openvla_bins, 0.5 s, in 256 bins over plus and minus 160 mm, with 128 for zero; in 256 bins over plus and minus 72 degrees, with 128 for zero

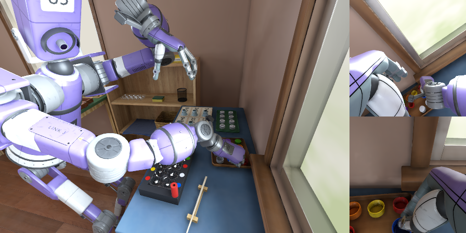R 244 170 629, 35 56 75, 83 20 -53, 0, tips 15 38 125, 17 51 125, 6 43 73, -10 40 64. L -5 -125 482, 8 88 46, -96 -5 26, 96, tips 15 12 123, 21 -106 124, 4 -106 125, -13 -107 122. Base. Camera 492, -8 -88 -46

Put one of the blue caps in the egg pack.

61 108 127 128 120 123 0 128 128 128 128 129 128 128 128 126 128 129 126 128 128 128 128 128 128 255 128 128 128 128 128 128 128 128 128 128 128 128 128 128 128
